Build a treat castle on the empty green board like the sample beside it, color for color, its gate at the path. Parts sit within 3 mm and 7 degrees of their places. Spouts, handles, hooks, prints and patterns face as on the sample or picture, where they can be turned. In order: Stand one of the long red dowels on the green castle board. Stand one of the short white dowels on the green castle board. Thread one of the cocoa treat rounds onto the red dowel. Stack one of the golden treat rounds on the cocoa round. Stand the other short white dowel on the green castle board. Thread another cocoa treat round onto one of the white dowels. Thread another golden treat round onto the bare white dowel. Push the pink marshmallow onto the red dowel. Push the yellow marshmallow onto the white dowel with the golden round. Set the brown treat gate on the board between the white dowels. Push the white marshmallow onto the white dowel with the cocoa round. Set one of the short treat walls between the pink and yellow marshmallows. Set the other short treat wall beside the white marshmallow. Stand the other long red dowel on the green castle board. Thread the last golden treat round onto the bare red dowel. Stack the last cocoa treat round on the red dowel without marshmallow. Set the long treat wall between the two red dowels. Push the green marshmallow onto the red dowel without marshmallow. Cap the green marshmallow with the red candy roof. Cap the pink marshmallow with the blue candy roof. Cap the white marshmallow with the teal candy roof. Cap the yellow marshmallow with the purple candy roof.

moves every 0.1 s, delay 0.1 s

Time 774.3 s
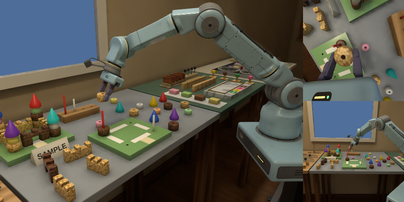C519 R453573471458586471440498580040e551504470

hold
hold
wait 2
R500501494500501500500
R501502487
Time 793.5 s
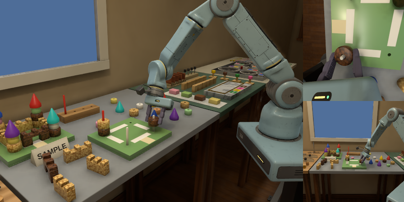C519 R499598466478586455409498541040e563491487

R500518500500500500500
R500511500
R499506499
hold
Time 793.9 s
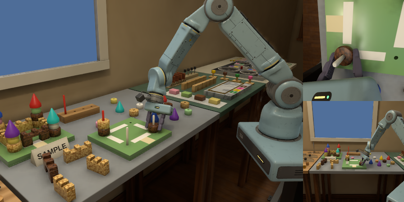C519 R499602466478586455409499542040e560494488

hold
R499502500
R499500501501500501512
hold
hold
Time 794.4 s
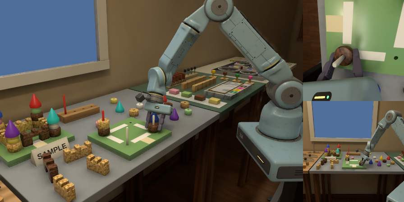C519 R499602466478587455409498541048e561494488

hold
hold
R498499500
R497497501
R498492501
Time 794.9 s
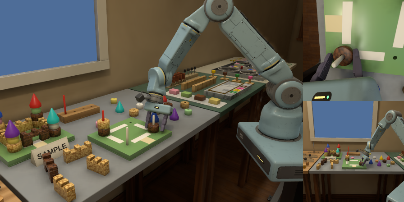C519 R498602466477587455409498541052e561493488

R500487502
R503483505
R506483512500500500503
R512486524500499499500
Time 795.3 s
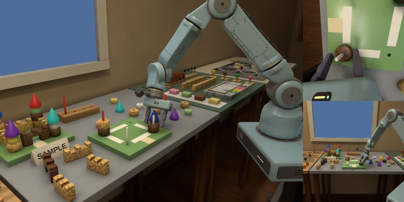C519 R499596468477587455409498541053e565490487

R517489535500498499500
R521493542499498500500
R522497545499498500500
R522500545500498500500
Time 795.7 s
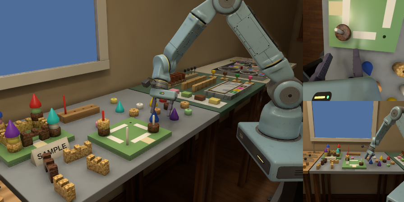C519 R505592481479587455408498540055e570487493

R522500545500498500500
R523499544500498499500
R523500546500498499500
R522500546500498500500
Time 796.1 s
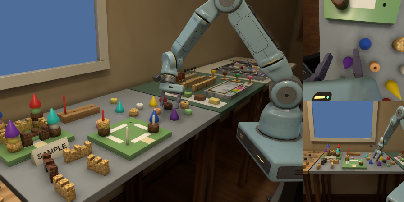C519 R517591504481587454407499536055e576486505

R522500545500498500500
R523500545500498499500
R522500545500498499500
R522500545500497500500
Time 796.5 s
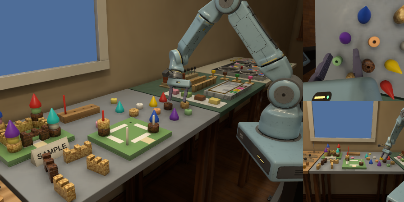C519 R526591521482587453406499534055e579487512

R522501544
R518502538500499500500
R513503528500499499500e506507519
R508504517500499499500e504506513
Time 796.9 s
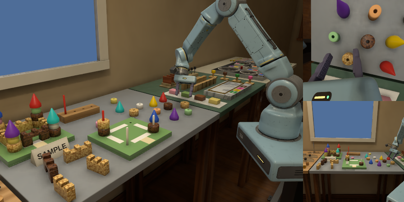C519 R535592540484587453405499531055e582489522

R505504509
hold
hold
hold
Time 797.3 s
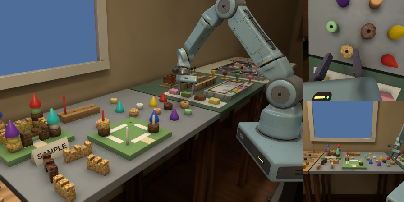C519 R537593544485587452405500530055e583491525

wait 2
R500507500
R500514500
R500524500
R501530500
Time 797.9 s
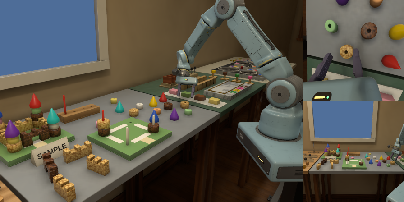C519 R537597544485587452405500530055e581494528

R502526500
R502517500500500500482
R502508499
hold
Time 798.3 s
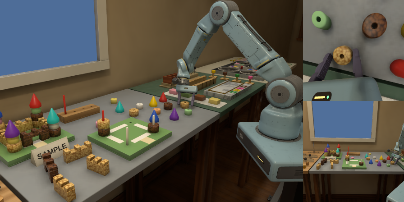C519 R538607544485587452405500530054e579498531

hold
hold
hold
R500494500
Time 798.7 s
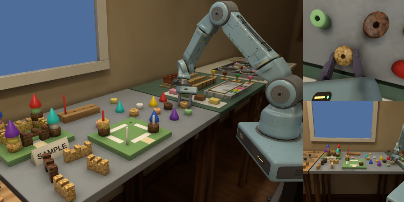C519 R538607544485587452405500530041e579498531

R499486498
R496478491
R491474483
R484476472500499501500
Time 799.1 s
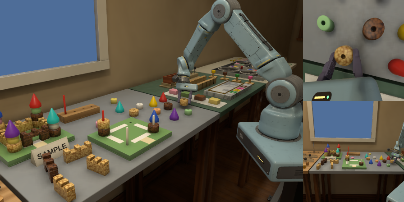C519 R537600542485587452405500530041e580493525

R479481464
R476486458
R474490455
R474492455500499500500
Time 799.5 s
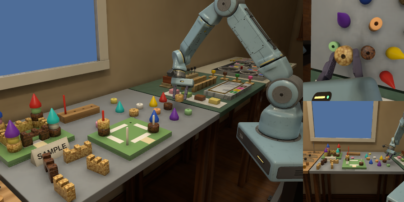C519 R529593528485587452404499529041e579488517

R475492456
R475492456
R474492456
R474492456
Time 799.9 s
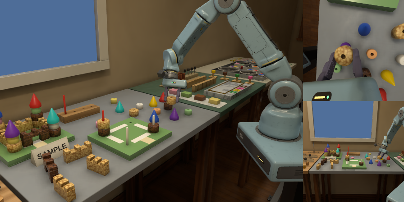C519 R517589508485587452404499529041e575486506

R474492456500499501500
R474492455
R474492455
R475492456
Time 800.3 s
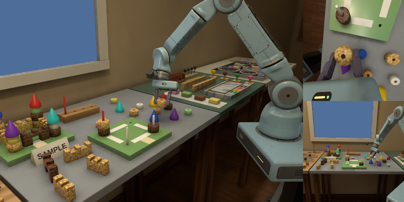C519 R506586488485586452404499528041e571486496

R475492457501499500500
R475492456
R474493455
R474493456
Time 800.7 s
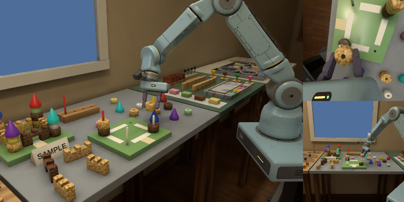C519 R495582469486587453404499527041e567488485

R475493458
R478495463500499501500
R483498471
R490501482
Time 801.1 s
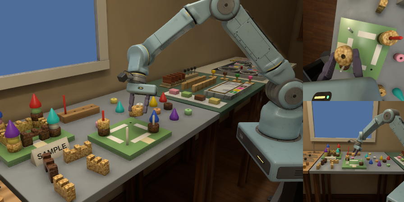C519 R484579451486587453404498526041e561492476

R495502491
R498502497
hold
hold
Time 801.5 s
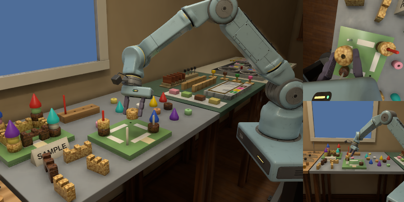C519 R481580445485587453404498526041e559495473

hold
hold
R498500496
R495501490
R492505484499500500500
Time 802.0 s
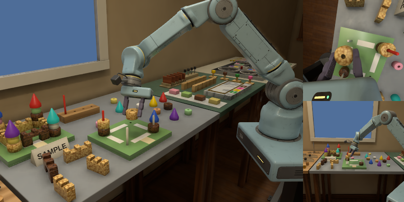C519 R480580444485587453404498526041e559495473

R490508482
R493509487e492509498
R497509493e495505501
R499508499
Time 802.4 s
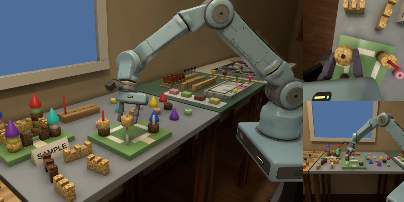C519 R477584438485586452403498526041e555499470

R500507500
R500510500
R500514500
R500520500
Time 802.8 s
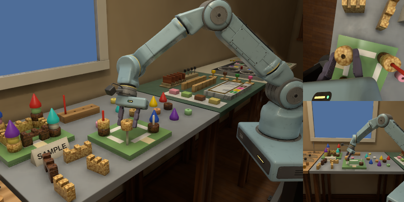C519 R477587438485586452404498526041e554500470

R500524500
R499527500
R499526500
R500523500
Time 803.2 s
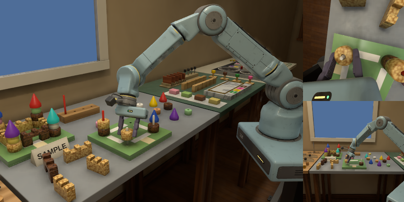C519 R477597438485586452404498526041e550504471

R500518500
R500512499
R500506499
R500505499
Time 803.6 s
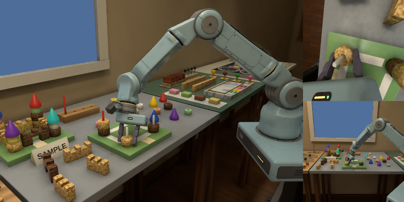C519 R477602438486586451404499526041e548508471

hold
hold
R499502500
R499500501500500500512
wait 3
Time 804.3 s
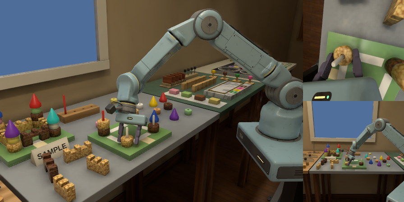C519 R476602438486586451404499526053e548508472

hold
R498499500
R497497501
R497491501
R499483501
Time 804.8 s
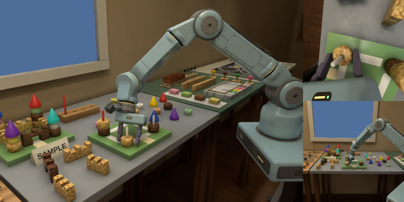C519 R476601438486586451404499526053e548508471

R499471502500501500500
R497461504500503500500
R493459510500506500500
R489464517500509500500
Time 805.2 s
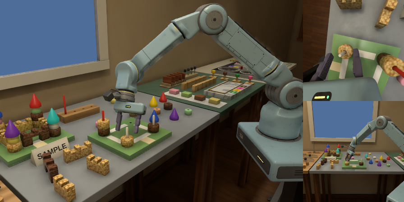C519 R475587440484586452404499529053e553501471

R485477524500512500500
R481490529500515500500
R478503534500518499500
R476511538500519499500
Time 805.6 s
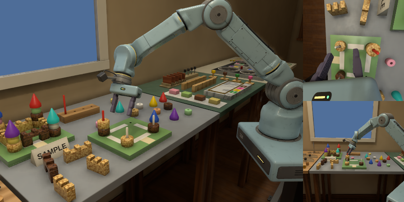C519 R468579451475586456412499548053e554500473

R474515542500518500500
R473516545500517500492
R472517547500515500500
R472517545500512500500
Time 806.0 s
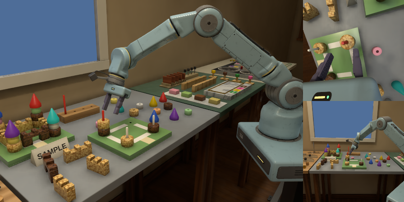C519 R456585469465586464428500569050e547509478

R476516539500509500500
R482514530500507500500
R488511519
R494508509500502501500
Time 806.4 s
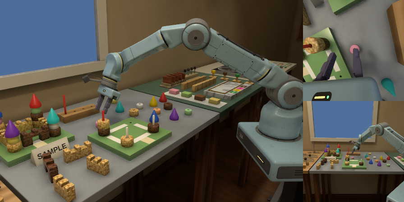C519 R447592485461587468437500578045e541519483

R498504504
hold
hold
hold
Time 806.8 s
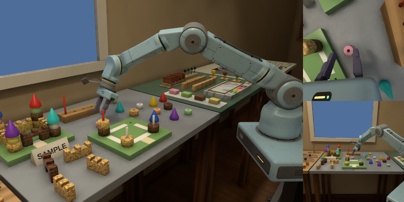C519 R446593486460586469438500579045e540520484

hold
R500506499
R500513499
R499523499
R500528499
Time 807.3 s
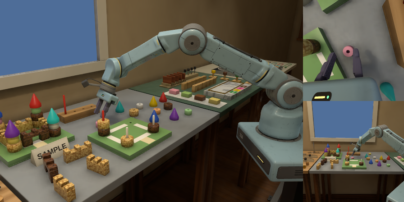C519 R446597486460586469438500579045e540521484

R501526499
R501516499500500500487
R502508499
R501503499
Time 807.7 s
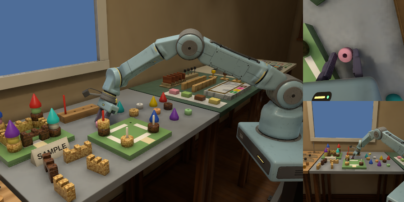C519 R446606486460586469438500578037e538526485

hold
R500500499500500500497
hold
hold
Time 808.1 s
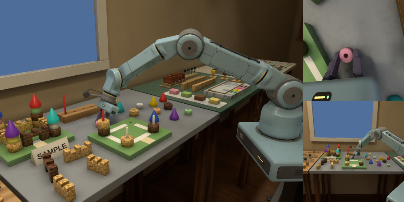C519 R446607485460586469438500578031e538526485

R500494500
R500486499
R503474494
R506466489501501500500
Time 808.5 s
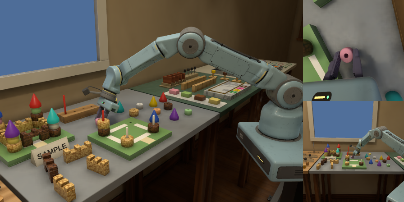C519 R447601484460586469438500578030e539522483

R509460482
R511460477500501500500
R513460475
R513461475500501501500
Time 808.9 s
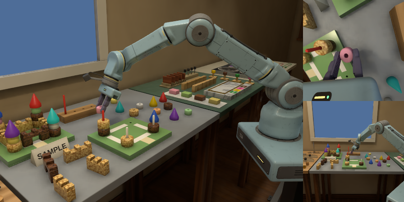C519 R451585477460586470439499579030e544512478

R511468478
R508477483
R505488490
R503496494
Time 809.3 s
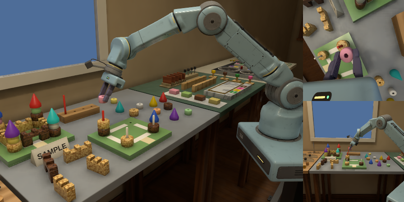C519 R455573468459586470440499580030e552502471

R501500498
hold
hold
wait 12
R500501495
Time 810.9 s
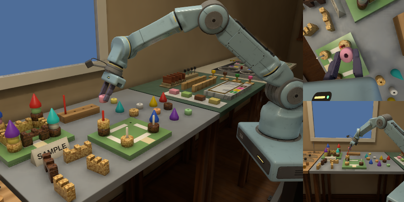C519 R456573467459586470440499580030e553501471

R501502489501500500500
R501505483
R501507481
R501510487
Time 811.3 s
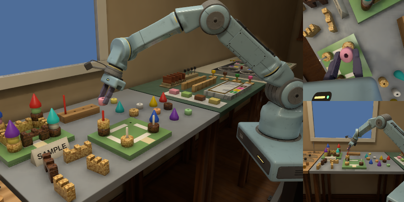C519 R456574462459586471440498580030e553501468

R501509494
R500507499
R500506500
R500507500
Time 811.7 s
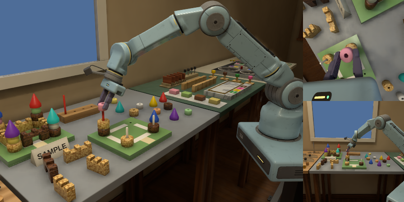C519 R456578459459586471440498580030e552502466

R500509500
R500509499
R501509499
R500506500
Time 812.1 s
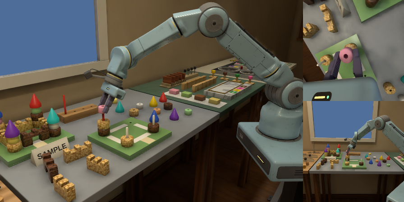C519 R456582459459586471440498580030e551504466

R500503500
hold
hold
R500500500501500500513
hold
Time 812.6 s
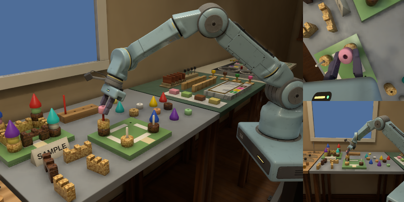C519 R456582459459586471440498580030e551504466

R499500500
hold
R499499501
R499498502
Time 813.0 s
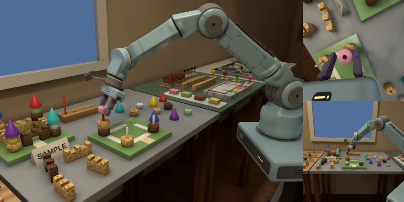C519 R456582459459586471440498580043e551504466

R498496503
R499491502
R500487500
R500485498
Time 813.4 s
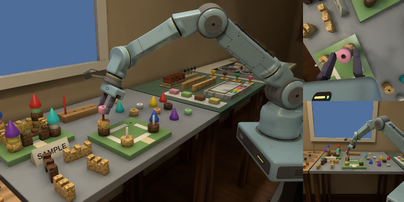C519 R455579460459586471440498580043e552503466

R501488497500500500473
R503494494
R503498493e503496500
R501500495
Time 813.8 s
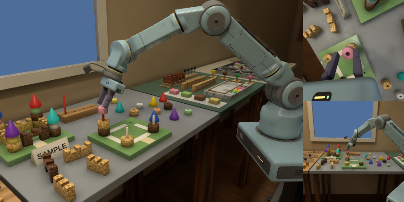C519 R456575459459586471440498580030e553502465

R500502500
R501507500
R500512500
R500516500
